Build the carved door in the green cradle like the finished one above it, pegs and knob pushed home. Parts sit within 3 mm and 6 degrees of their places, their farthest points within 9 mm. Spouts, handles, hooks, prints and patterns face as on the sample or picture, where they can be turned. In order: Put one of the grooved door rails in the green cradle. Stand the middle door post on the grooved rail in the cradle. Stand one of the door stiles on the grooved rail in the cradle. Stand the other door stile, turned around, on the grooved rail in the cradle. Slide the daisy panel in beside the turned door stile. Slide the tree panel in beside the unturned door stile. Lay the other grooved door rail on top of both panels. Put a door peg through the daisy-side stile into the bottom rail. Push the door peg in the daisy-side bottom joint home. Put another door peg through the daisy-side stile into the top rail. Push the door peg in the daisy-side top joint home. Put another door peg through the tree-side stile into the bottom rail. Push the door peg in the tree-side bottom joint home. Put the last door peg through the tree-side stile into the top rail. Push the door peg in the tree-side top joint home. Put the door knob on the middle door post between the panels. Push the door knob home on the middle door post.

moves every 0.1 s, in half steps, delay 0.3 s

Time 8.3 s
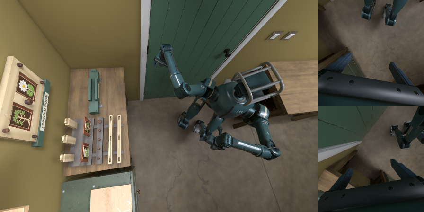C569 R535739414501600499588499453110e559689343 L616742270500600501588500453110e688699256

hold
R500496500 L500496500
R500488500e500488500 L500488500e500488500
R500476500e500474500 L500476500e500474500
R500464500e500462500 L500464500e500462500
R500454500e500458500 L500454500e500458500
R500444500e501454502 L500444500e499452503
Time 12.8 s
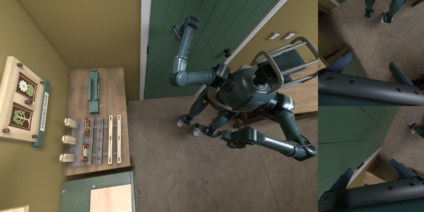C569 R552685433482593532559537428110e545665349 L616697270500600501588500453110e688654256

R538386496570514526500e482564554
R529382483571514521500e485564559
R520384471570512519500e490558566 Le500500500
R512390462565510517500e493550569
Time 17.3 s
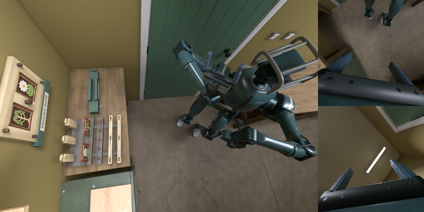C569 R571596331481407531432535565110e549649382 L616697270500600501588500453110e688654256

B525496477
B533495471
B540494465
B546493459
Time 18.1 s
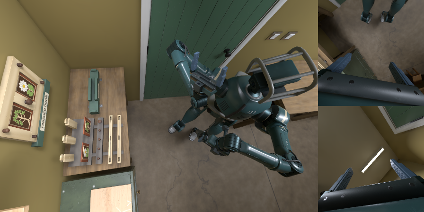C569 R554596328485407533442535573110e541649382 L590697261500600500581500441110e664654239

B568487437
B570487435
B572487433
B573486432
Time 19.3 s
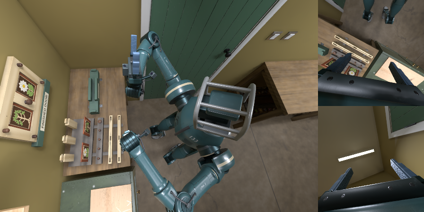C569 R489596340505407536489535593110e506649393 L484697264501600500538500407110e537654207

B547492457
B541493462
B535494468
B527496474
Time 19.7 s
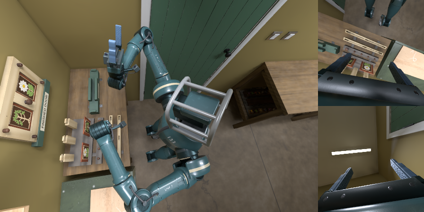C569 R473596349510407535504535594110e498649399 L457697275501600500523500403110e498654211

B520497481
B512499488
B505500496
hold
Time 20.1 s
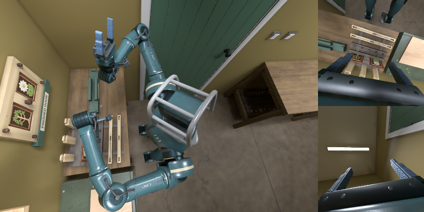C569 R464597356513407534512535593110e493649404 L442698283501600500514500401110e476654216

hold
hold
hold
hold
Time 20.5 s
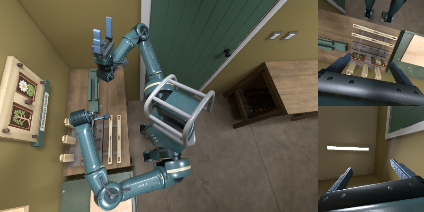C569 R464596357514407533513535593110e492649405 L440697284501600500513500401110e471654217

L500500500
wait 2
L502504490502494499460
L508510479504488498460
L512518464505478496460
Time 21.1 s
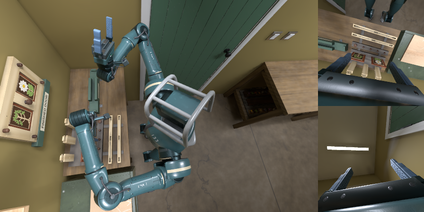C569 R464596357514407533513535593110e492649404 L440697284501600500513500401110e471654217

L516524451505470496460
L519528444507466495460
L520528441508464492462
L519528439508464492500
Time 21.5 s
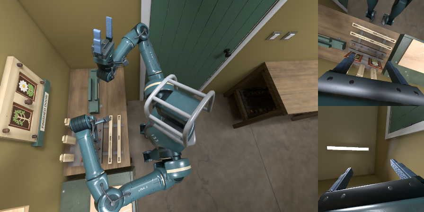C569 R464596357514407533513535593110e492649404 L442700279502600503524502403087e472656212

L519528439507464495500
L520528441507464495500
L520528441508462492500e540516436
L519530439508462492500
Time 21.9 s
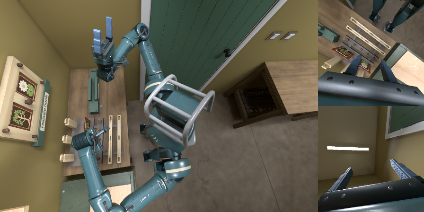C569 R464596357514407533513535593110e492649405 L445706267505600509549505413051e476660198

L517528440507464495500
L518528442507464495500
L518528442506464493500
L517528440508464492500
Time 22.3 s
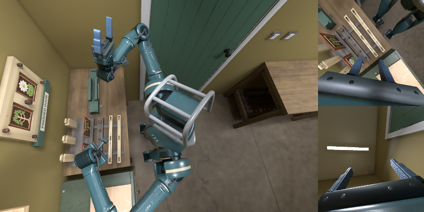C569 R464596357514407533513535593110e493649405 L449712254506599515571507430044e484664184

L517528440508464494500
L520528441507464495500
L518528442506464493500
L517528440506464493500
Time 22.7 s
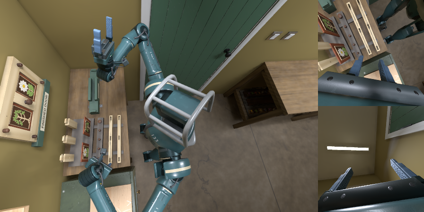C569 R464596357514407533513535593110e493649405 L453718241505598522587506451044e494669172

L517528440507462495500e568522466
L517528440508462494500e569522469
L515528441508464494500
L514528443507466495500
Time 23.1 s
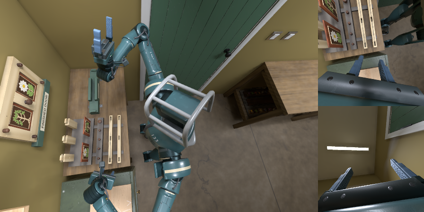C569 R464596357514407533513535593110e493649405 L457724229503596527597504476044e507675163

L514526448505468496500
L512518462505476496500
L508512474503484497500
L502506486
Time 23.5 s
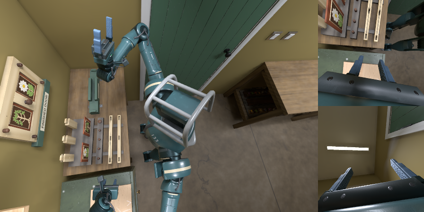C569 R464596357514407533513535593110e492649405 L460730216498595532600501502044e521681157

L499504494
L499502498500500500500
L500500500
hold
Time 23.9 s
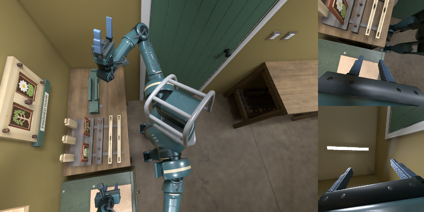C569 R464596357514407533513535593110e492649405 L461732211497594534599499512044e528683155

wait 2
R499498498502500499500
R497496497506500499500
R494496496512502497500
R491494495516502497500e518506512
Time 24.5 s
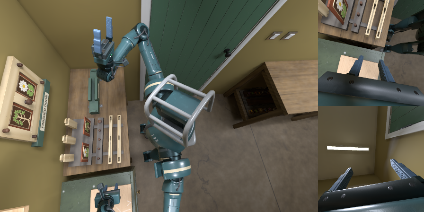C569 R464596357514407533513535593110e492649405 L461732211497594534599499513044e528683155

R488494492520502496500e524506514
R484494489525502491500e527508516
R478498490527500488500e531512521
R470502491530500484500e532516523
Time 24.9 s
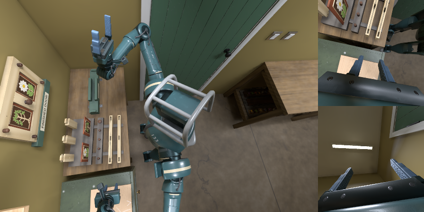C569 R462595356512404524515526595110e494650406 L461733211497594534599499512044e528683155

R462508493530500480500e533524525
R453518492531498475500e536526526
R447530493531496471500e536532526
R439540496531496467500e534538527
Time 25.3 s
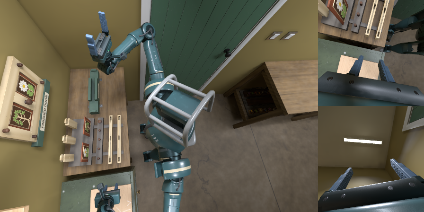C569 R457595354503400504517505598110e501652410 L461732211497594534599499512044e528683155

R431554498531494462500e532544527
R426570496529490457500e528548525
R422586491526486449500e523552523
R422600486524484446500e518558521
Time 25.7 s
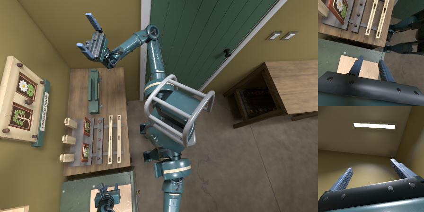C569 R445602353481403482513479597110e508659415 L461732211497594534599499512044e528684155

R425614479522480442500e512556517
R428630471522478440500e506554513
R436642458521476438500e495556509
R449650448520474436500e490556507
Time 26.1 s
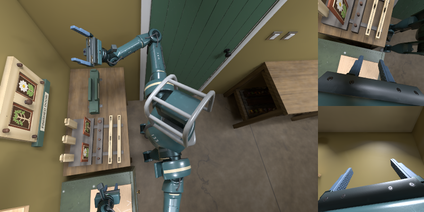C569 R429620351452421462492461592110e512669420 L461732211497594534599499512044e528683155

R464654437521472434500e483552505
R478658431522472436500
R493658424524472437500
R509656422527472438500e466538493 Le501500502
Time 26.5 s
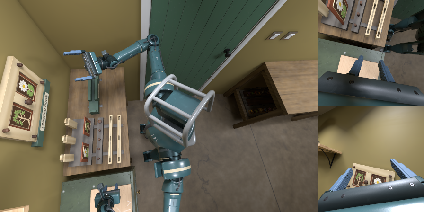C569 R417650342432455442458460581110e512682422 L461732211497594534599499512044e528683155

R523648424529472441500e463528490 Le501500502
R535640432531474447500e463520490
R543634439535476450500e459520487
R549624452536480453500e461514487
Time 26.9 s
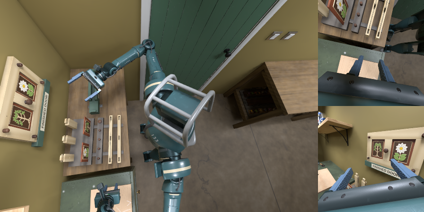C569 R416682327435497424428474564110e506691421 L461732211497594534599499512044e528684155

R549612463536482458500e460510485
R550600475534484463500e465506485
R546586486535486469500e468504486
R543574494534488474500e467498484
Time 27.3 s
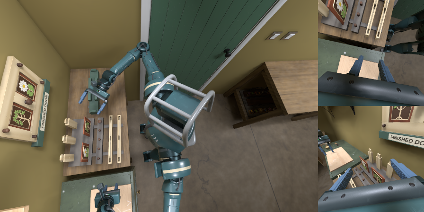C569 R424709315453536420412489546110e497695418 L461732211497594534599499513044e528684155

R538562501530492478500e471494484
R530552504527494482500e475494487
R525540507522496486500e480494489
R518528507517496490500
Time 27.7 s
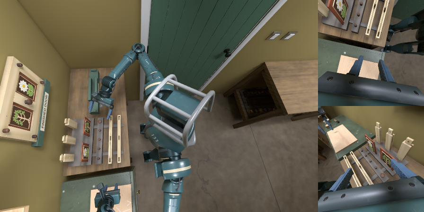C569 R433727312471563428407499537110e490696415 L461733211497594534599499512044e528684155

R514518507513498494500
R506510504
hold
R500502500
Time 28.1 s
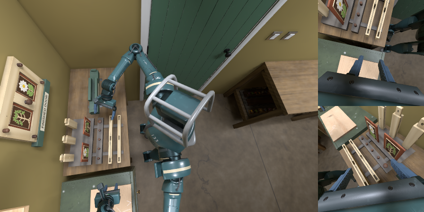C569 R438735313479575438406503534110e486695413 L461732211497594534599499512044e528684155

hold
hold
R501504493504496498460
R504510485510494498460
R506522473519488498460
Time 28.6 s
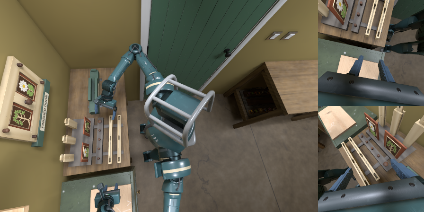C569 R439736314480576439406503534110e486695413 L461732211497594534599499512044e528684155

R508532464525484498460
R511536456530482498460
R510536454530482498462
R512536453531482497500
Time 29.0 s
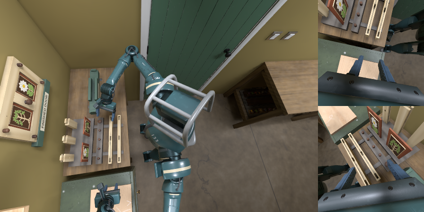C569 R440739310485582445404501529087e480696410 L461732211497594534599499512044e528684155

R510536454531482497500
R510536454532480499500e438494414
R510536454530480500500
R508534455530482498500
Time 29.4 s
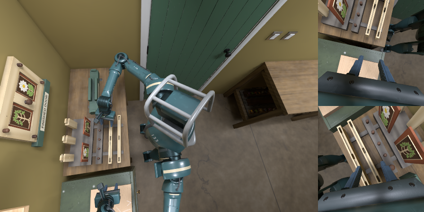C569 R442747300493593463401499516051e465698395 L461732211497594534599499512044e528684155

R509536457531482497500
R508540459530482498500
R507544462525484498500
R505540476517490499500
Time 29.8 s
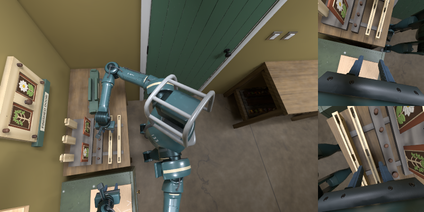C569 R444754290498599484400499502044e453697376 L461732211497594534599499512044e528684155

R502532490
R502520499
R500510500
hold
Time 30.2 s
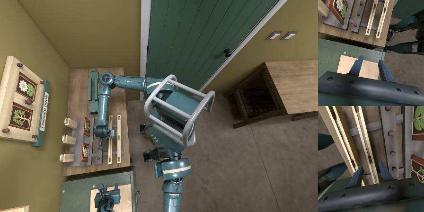C569 R445763283500600500400501492044e448699358 L461733211497594534599499512044e528684155

hold
hold
hold
hold
R502516495500498500489
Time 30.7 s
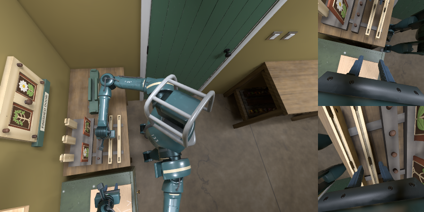C569 R445765283500600500400500492044e448701358 L461732211497594534599499512044e528684155

R503530492499498503500
R503538492
R500534496
R501524497
hold
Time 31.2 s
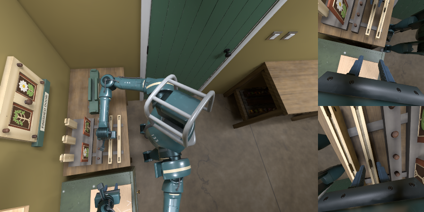C569 R445769282499600500400499491033e448702357 L461732211497594534599499513044e528684155

R500500500
R500498500500500500476
hold
hold
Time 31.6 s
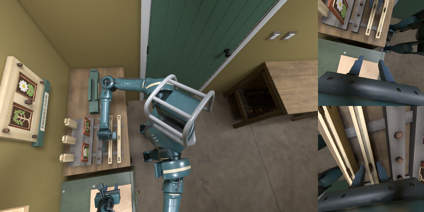C569 R445773282499600500400499491033e449705356 L461732211497594534599499512044e528684155

hold
hold
hold
R499484503
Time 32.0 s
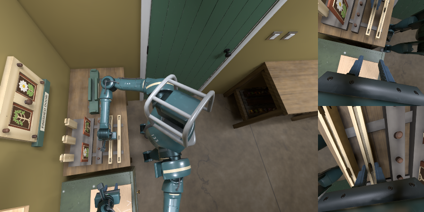C569 R445773282499600500400499491021e448705356 L461732211497594534599499512044e528684155

R496466506
R484448529
R475442557
R462450582498498501500
R457464596
R452470600499498498500
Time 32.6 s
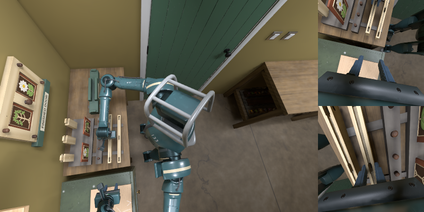C569 R444767284499600500400499491021e448701359 L461732211497594534599499512044e528684155

R452470600
R452472600500500500500
R453472602498500501500
R455472601e542480565
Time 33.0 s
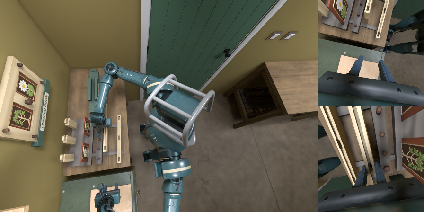C569 R436758303499600498401499490021e453696377 L461732211497594534599499512044e528684155

R452472600500498500500e540478557
R452472600500498500500
R452474600
R452474600500500500500
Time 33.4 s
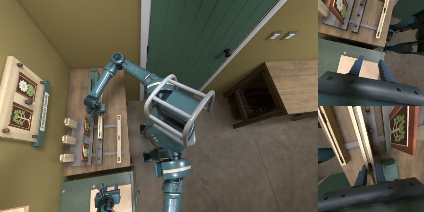C569 R426752325499600497401499489021e462692392 L461732211497594534599499512044e528684155

R453478602500498500500
R453486602
R453498602498498501500
R454512599
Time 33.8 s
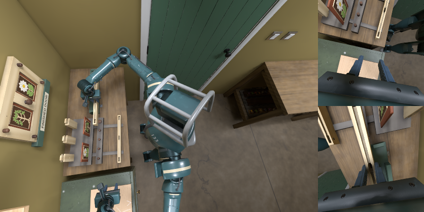C569 R416747346500600497401499488021e469690401 L461732211497594534599499513044e528684155

R457520591
R472528560
R485528526
R496520506
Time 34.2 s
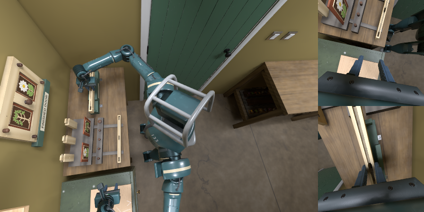C569 R407746367500600496401499487021e473690405 L461732211497594534599499512044e528684155

R498508501
R500502500
hold
hold
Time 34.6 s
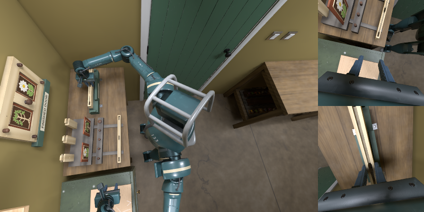C569 R403752376500600496401499487021e473692404 L461732211497594534599499513044e528684155

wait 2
R501504497499500503500
R503510497e507496506
R503516497 Le500494500
R500520500
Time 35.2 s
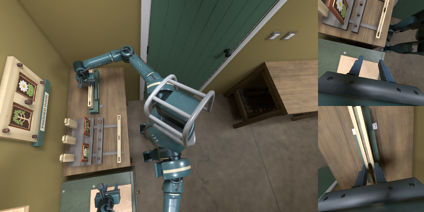C569 R403752376499600496401499487021e473692404 L461732211497594534599499512044e528684155

R500526500
R500530500
R499520503
R499510507
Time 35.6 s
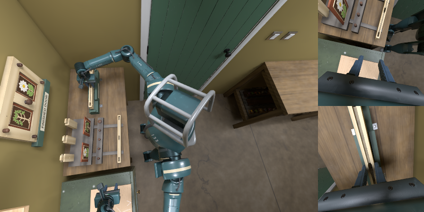C569 R403755375498600496401498487022e474691405 L461732211497594534599499512044e528683155

R499508507503498501500
R499512503505498502500
R502514499507500501500
R501514497505500502500
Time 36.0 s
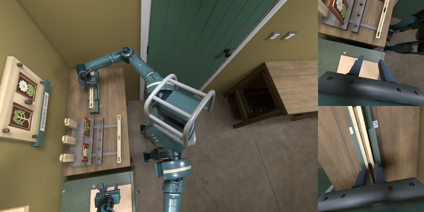C569 R403760376498600496401498487021e473693404 L461732211497594534599499512044e528683155

R501510497
hold
hold
R499504498502500499510
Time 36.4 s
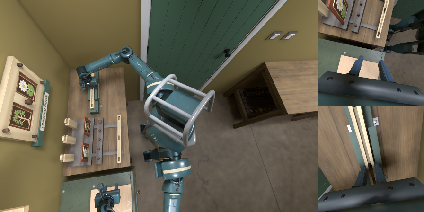C569 R403762376498600500401498487022e473694404 L461732211497594534599499512044e528683155

R499500498
R499498498
hold
hold
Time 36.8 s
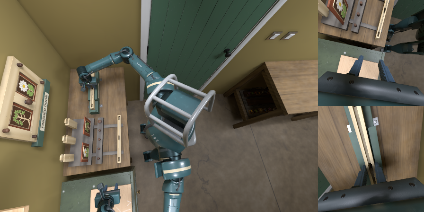C569 R403763376497600500401497487027e473694404 L461732211497594534599499512044e528683155

hold
R500484500
R500468496500498500536
R498450477502490504500
R496444451504482505500
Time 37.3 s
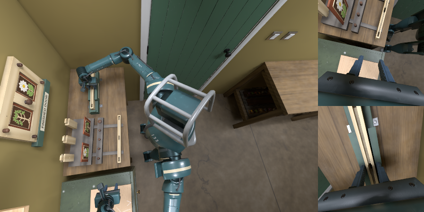C569 R403762376498600500401498487031e473694404 L461732211497594534599499512044e528683155

R495452424508474508500
R494466407509468509500
R494476398509466509500
R492476398509466509500
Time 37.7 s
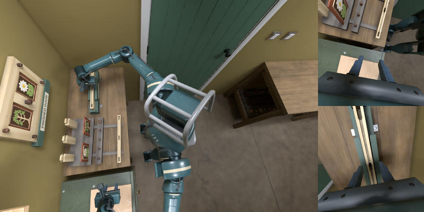C569 R403753371495600501402496480050e472691403 L461732211497594534599499512044e528683155

R492478398509466511500
R494478398507464512500
R493478396507464510500
R491478397509466509500
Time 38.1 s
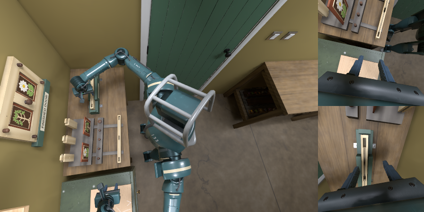C569 R401747350488599506410491457067e465689396 L461732211497594534599499512044e528683155

R491478397509466511500
R492478398509464511500
R494476398507464512500
R494478398507466510500
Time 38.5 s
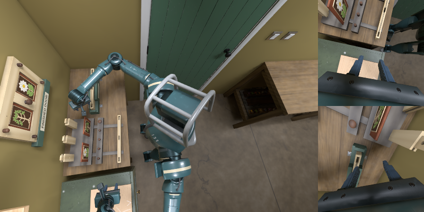C569 R399742329478597508425489435067e456687384 L461732211497594534599499512044e528683155

R491478397509466509500
R491478397509466511500
R493478396507464512500
R493482396507464512500
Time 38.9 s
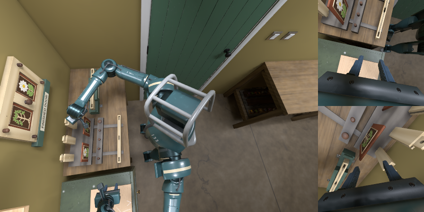C569 R398738307469595507444488418067e450685369 L461732211497594534599499512044e528683155

R492486394509464511500
R492490394509466511500
R492498394507466512500
R493506396507466510500
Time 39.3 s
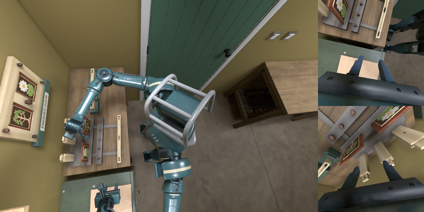C569 R396733285460591505468491406067e447682352 L461732211497594534599499512044e528683155

R490516399507466510500
R486524410507470510500
R485528441505480507500
R485526476
